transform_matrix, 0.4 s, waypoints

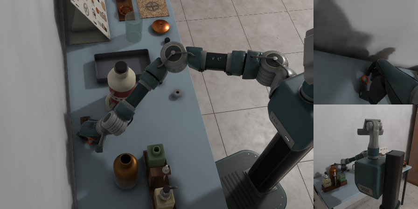R 698 -330 -4, 1 0 -100, 72 -70 0, 11, tips 17 28 107, 18 64 107, 6 44 68, -9 40 61, -21 39 55. Base. Camera 805 332 1357, -27 -45 -85, -90 43 6
matrix: 0.698 0.716 0.007 0.698 0.716 -0.698 0.001 -0.330 0.005 0.004 -1.000 -0.004; gripper: 0.011; thumb: 0.017 0.028 0.107; index: 0.018 0.064 0.107; middle: 0.006 0.044 0.068; ring: -0.009 0.040 0.061; little: -0.021 0.039 0.055
base: 0.000 0.000 0.000

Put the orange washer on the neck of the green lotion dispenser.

matrix: 0.698 0.716 0.003 0.697 0.716 -0.698 0.000 -0.330 0.002 0.003 -1.000 -0.001; gripper: 0.000; thumb: 0.018 0.030 0.105; index: 0.018 0.060 0.106; middle: 0.006 0.044 0.065; ring: -0.010 0.041 0.059; little: -0.021 0.040 0.053
